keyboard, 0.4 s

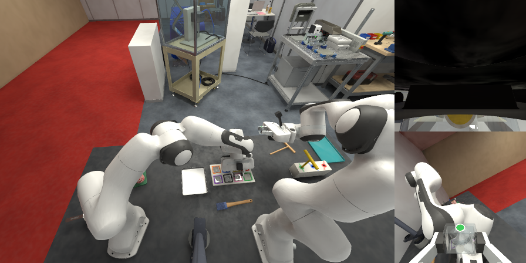R 355 620 542, -100 0 6, 5 44 90, 39. L 251 883 408, 6 72 -69, 100 0 9, 43. Camera 1730, 0 76 65, 100 0 0

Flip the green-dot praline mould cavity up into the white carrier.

R> x39 L> r6 q2 l1 z12
